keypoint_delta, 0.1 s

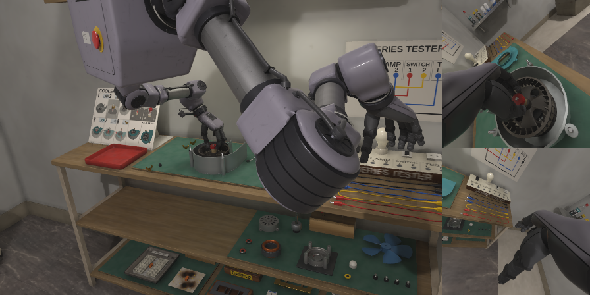R 323 333 722, 0 100 0, 82 0 57, 96, tips 15 -12 123, 26 105 124, 5 106 125, -16 106 122, -40 102 103. L -77 566 1394, 0 100 -1, -85 0 52, 30, tips 16 -24 124, 22 -69 126, 5 -69 125, -11 -41 62, -27 -39 56. Base. Camera 667, -3 38 92, 100 8 0

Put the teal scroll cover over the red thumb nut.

R500500500t500500500i500500500m500500500r500500500l500500500 L500498500504500498496500502t500500500i500500500m500499500r500501504l500500502 B500500500
